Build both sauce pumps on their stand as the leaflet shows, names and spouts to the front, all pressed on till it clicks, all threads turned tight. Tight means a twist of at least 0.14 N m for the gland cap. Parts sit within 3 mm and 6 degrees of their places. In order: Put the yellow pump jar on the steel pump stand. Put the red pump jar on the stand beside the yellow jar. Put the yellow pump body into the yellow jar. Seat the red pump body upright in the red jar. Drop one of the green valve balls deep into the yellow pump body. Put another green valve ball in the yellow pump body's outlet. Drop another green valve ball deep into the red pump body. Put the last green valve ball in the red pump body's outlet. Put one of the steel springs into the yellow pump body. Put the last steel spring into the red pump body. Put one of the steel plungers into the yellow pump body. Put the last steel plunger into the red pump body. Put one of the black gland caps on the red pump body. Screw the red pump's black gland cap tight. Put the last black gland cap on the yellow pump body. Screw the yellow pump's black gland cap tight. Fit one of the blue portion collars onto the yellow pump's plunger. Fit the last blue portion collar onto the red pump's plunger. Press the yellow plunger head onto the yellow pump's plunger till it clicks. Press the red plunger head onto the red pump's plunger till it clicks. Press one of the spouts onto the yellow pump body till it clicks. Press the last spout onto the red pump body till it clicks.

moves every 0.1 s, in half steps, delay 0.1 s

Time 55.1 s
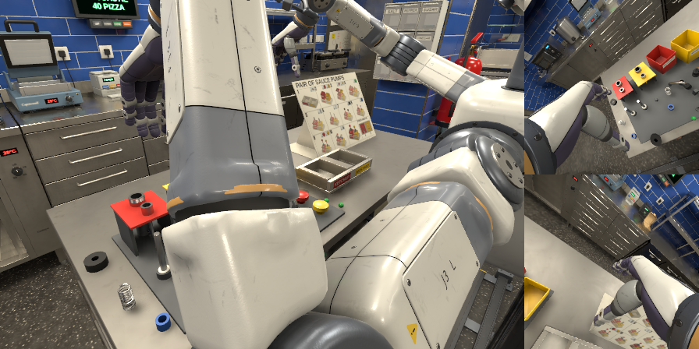C527 R515524477500600500431500572096t515488623i521606624m504606625r487607622l472604602e604513479 L472529342500600500569500428096t515512623i521394624m504394625r487393622l472396602e502541271

hold
R500488500
R502468501
R513448511
R528440526
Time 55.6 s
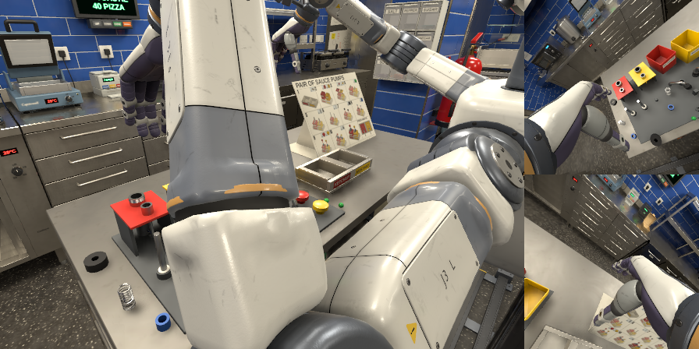C527 R515520477500600500431500572096t515488623i521606624m504606625r487607622l472604602e604511478 L472529342500600500569500428096t515512623i521394624m504394625r487393622l472396602e502541271

R545450544
R559470557
R557488557
R545498544
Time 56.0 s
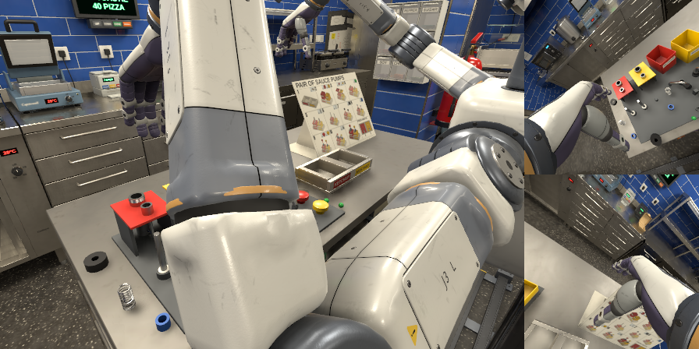C527 R525512486500600500431500572096t515488623i521606624m504606625r487607622l472604602e610507480 L472529341500600500569500428096t515512623i521394624m504394625r487393622l472396602e502541271

R525500524
R511500510
hold
hold
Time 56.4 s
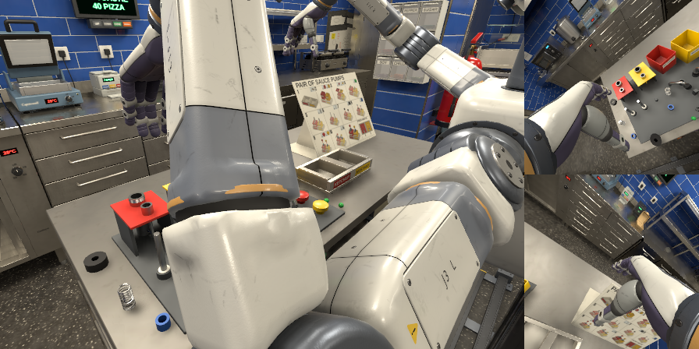C527 R530512491500600500431500572096t515488623i521606624m504606625r487607622l472604602e616509483 L472529341500600500569500428096t515512623i521394624m504394625r487393622l472396602e502541271

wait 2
Lt500504499i500495498m500498499
Lt498512494i500491495m500491495r500495497l500498498
Lt501519489i500480487m500483489r500487492l499491494
Lt501519486i500481485m500482487r500483489l499487490
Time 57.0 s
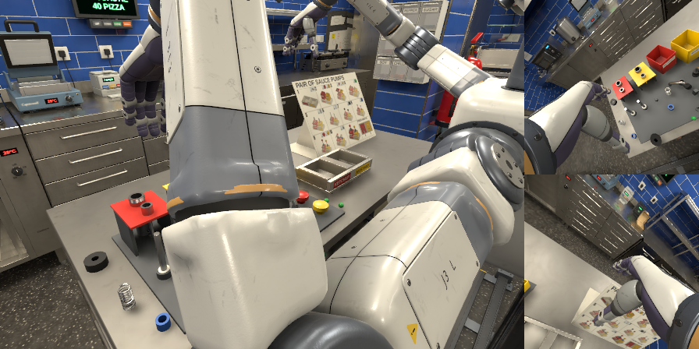C527 R530512491500600500431500572096t515488623i521606624m504606625r487607622l472604602e616509483 L472529342500600500569500428096t514520620i521389622m504388622r487390620l472395602e502541271

Lt502513489i500485488m500489491r500483487l497481483
Lt499506494i500493493m500491493
Lt497502497r500493494l499493492
Lt499501498l500497496
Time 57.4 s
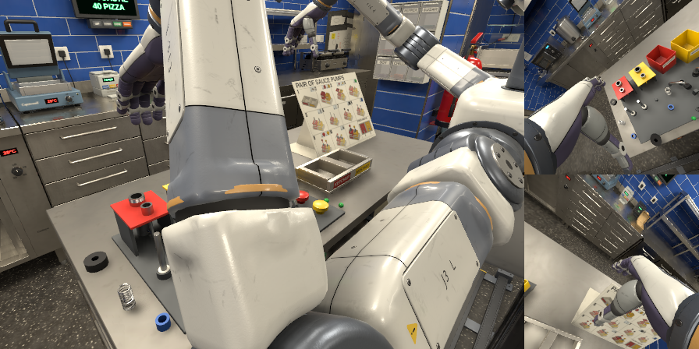C527 R530512491500600500431500572096t515488623i521606624m504606625r487607622l472604602e616509483 L472529342500600500569500428096t516536608i521371608m504373611r487372607l470378587e502541271

R500498500 L500498500
R500490500e498492501 L500490500t501500500e500490500
R500474500e498476501 L500474500e500474500
R500456500e498460499 L500456500e498458501
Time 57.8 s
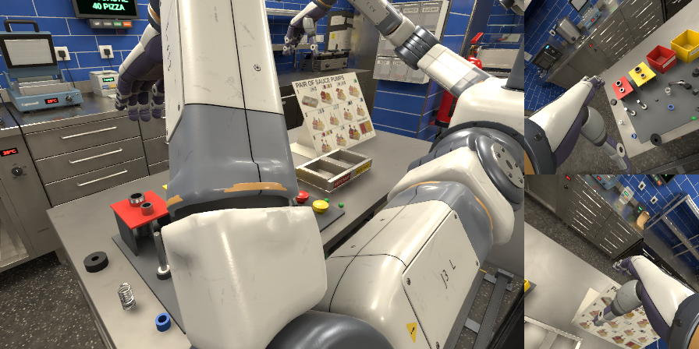C527 R529510491500600500431500572096t515488623i521606624m504606625r487607622l472604602e616507482 L472527342500600500569500428096t515536606i521370607m504370608r487369605l470377585e502539271

R500446500e497450497 L502446499e495450505
R500444500e497448497 L500446500e497450503
R500452500e500452500 L500452500e500452500
R500456500e502454501 L500456500e501454498
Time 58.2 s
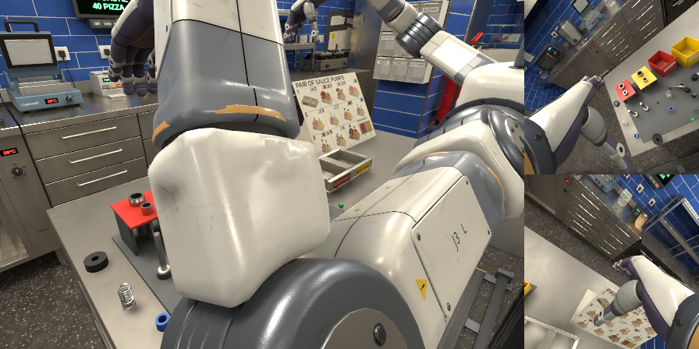C527 R529501491500600500431500572096t515488623i521606624m504606625r487607622l472604602e615499482 L472518342500600500569500428096t515536606i521370607m504369608r487369605l470377585e501531271

R500460500e502456501 L500458500e501456498
R500468500e503464505 L500466500e505462495
R500484500
R501496502
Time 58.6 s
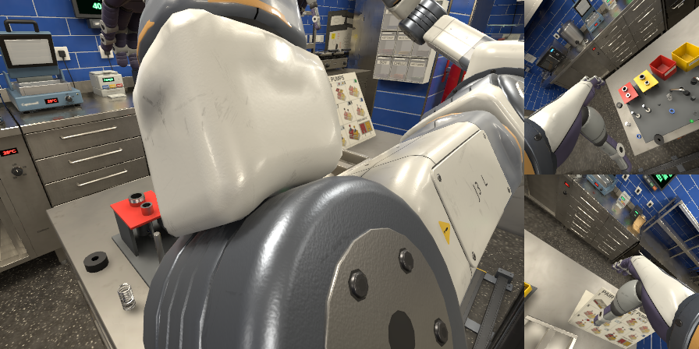C527 R529493491500600500431500572096t515488623i521606624m504606625r487607622l472604602e615490482 L472509342500600500569500428096t515536606i521370607m504369608r487369605l470377585e502523271

hold
hold
hold
hold
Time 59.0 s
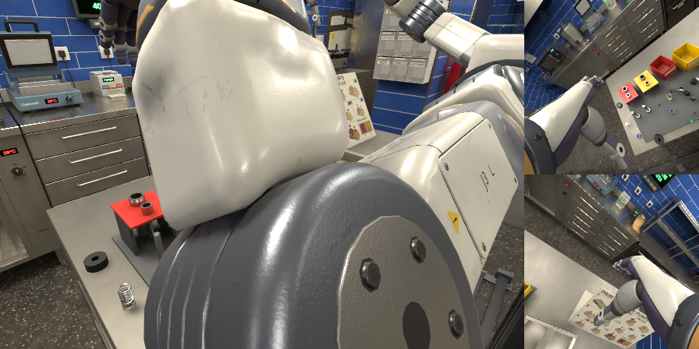C527 R529492491500600500431500572096t515488623i521606624m504606625r487607622l472604602e616490483 L472509342500600500569500428096t515536606i521370607m504369608r487369605l470377585e502522271

B500497503
B500487510
B500472520
B500458531
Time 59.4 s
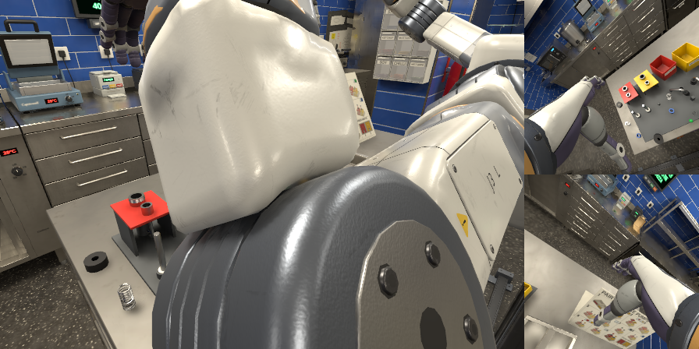C527 R529492491500600500430500571096t515488623i521606624m504606625r487607622l472604602e615489484 L473509341500600500570500429096t515536606i521370607m504369608r487369605l470377585e504522271

B499449538
B497442543
B494440545
B493442545
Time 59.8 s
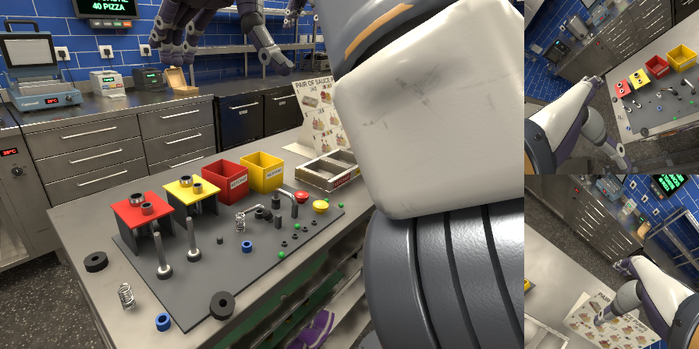C527 R531492497500600500422500562096t515488623i521606624m504606625r487607622l472604602e618489502 L494509341500600500578500438096t515536606i521370607m504369608r487369605l470377585e538522275

B493449540
B492458533
B493470523
B496484512
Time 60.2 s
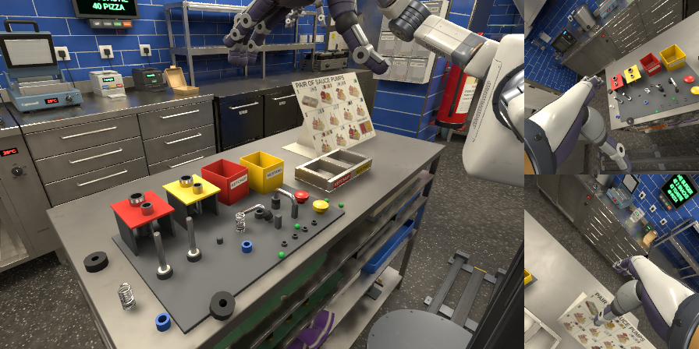C527 R533492499500600500415500553096t515488623i521606624m504606625r487607622l472604602e618489511 L513509340500600500584500446096t515536606i521370607m504369608r487369605l470377585e559522278

hold
hold
hold
hold
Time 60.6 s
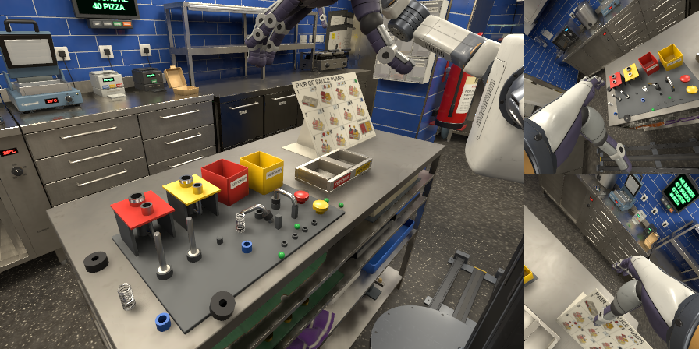C527 R534492499500600500414500552096t515488623i521606624m504606625r487607622l472604602e619489513 L517509340500600500586500448096t515536606i521370607m504369608r487369605l470377585e564522279

hold
hold
hold
hold
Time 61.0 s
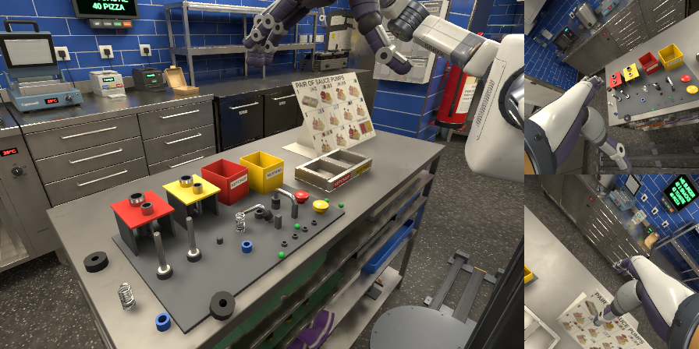C527 R534492499500600500414500552096t515488623i521606624m504606625r487607622l472604602e619489513 L517509340500600500586500448096t515536606i521370607m504369608r487369605l470377585e564522279

hold
L500500500
L500502500
L498504499502498499500
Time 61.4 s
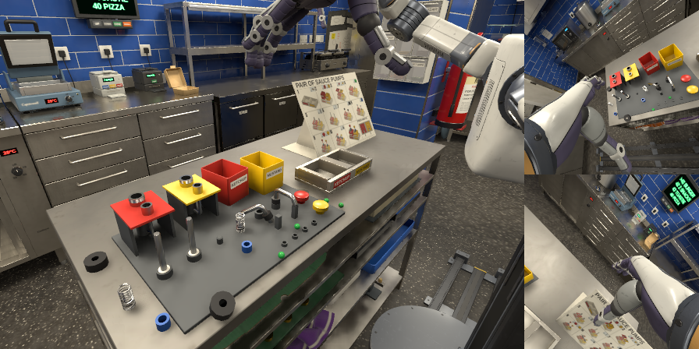C527 R534492499500600500414500552096t515488623i521606624m504606625r487607622l472604602e619489513 L517509340500600500586500448096t515536606i521370607m504369608r487369605l470377585e564522279

L493508498503496497500
L491510496503496497500
L488512495503496497500
L488514495505494497500
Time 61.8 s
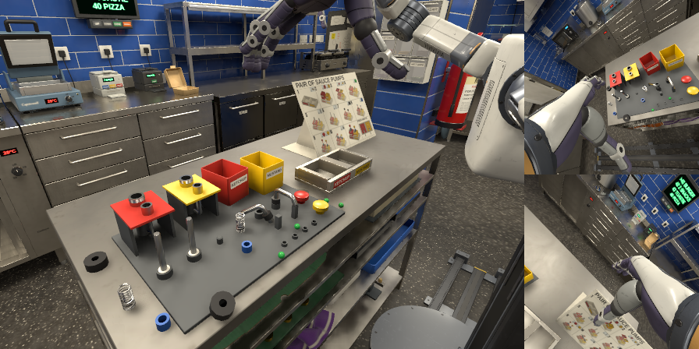C527 R534492499500600500414500552096t515488623i521606624m504606625r487607622l472604602e619489513 L516510339501600501587499450096t515536606i521370607m504369608r487369605l470377585e565523279

Re500500500 L486518495507494496500e502518499
L484520496507494496500e502524499
L482524496507492496500e501520502
L481528497509492495500e502522501
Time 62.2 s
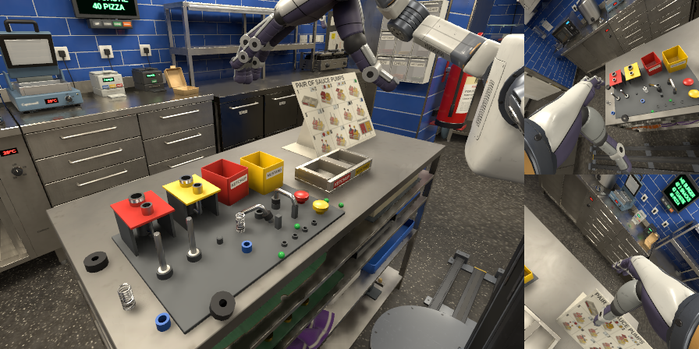C527 R534492499500600500414500552096t515488623i521606624m504606625r487607622l472604602e619489513 L513514339504600506589499454096t515536606i521370607m504369608r487369605l470377585e565527278

L479530499509492495500e502524501
L478534502511492493500e502526501
L476538504511492493500e499528504
L475542509512494493500e496532507
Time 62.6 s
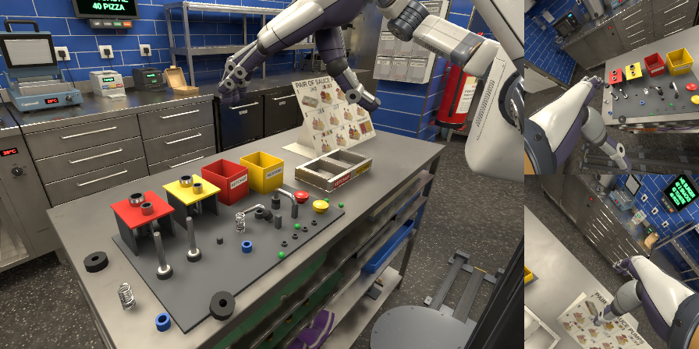C527 R534492499500600500414500552096t515488623i521606624m504606625r487607622l472604602e619489513 L509520339507599512591498458096t515536606i521370607m504369608r487369605l470377585e566530278

L473542514512494493500e492534510
L472544520512494491500e489536513
L472548526512496491500e488536516
L474550534512498493500e486536518
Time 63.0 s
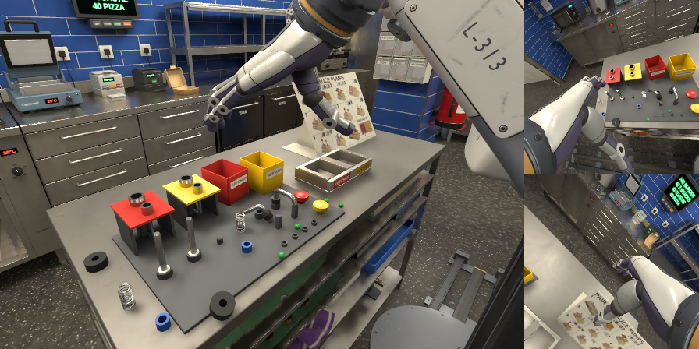C527 R534492499500600500414500552096t515488623i521606624m504606625r487607622l472604602e619489513 L504528341512597521593496462096t515536606i521370607m504369608r487369605l470377585e564537280

L473550540512498493500e483536521
L474550548512500491500e480536524
L474550557512502491500e473534530
L476548564511502493500e473534532
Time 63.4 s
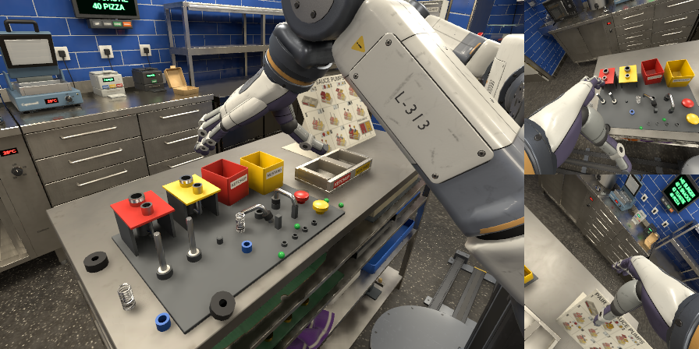C527 R534492499500600500414500552096t515488623i521606624m504606625r487607622l472604602e619489513 L499538350518594529593493463096t515536606i521370607m504369608r487369605l470377585e561544284

L480546574509504494500e470532535
L482542581509506494500e467528538
L484540589507508496500e464524543
L488536594505508497500
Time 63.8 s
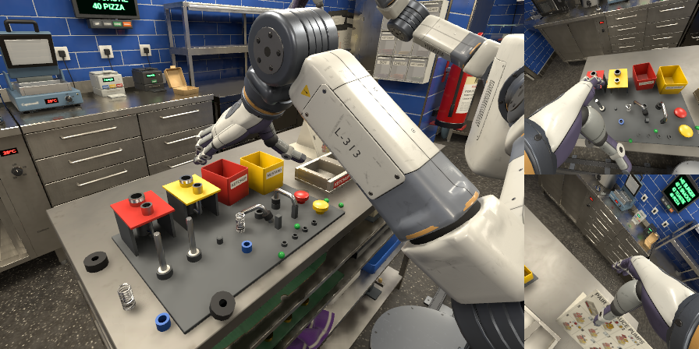C527 R534492499500600500414500552096t515488623i521606624m504606625r487607622l472604602e619489513 L495547364524591534591491459096t515536606i521370607m504369608r487369605l470377585e555550291

L493532599503510497500e459514548
L498528600504512499500e459508548
L502524601502512499500e459502548
L504520600501512502500e459494548
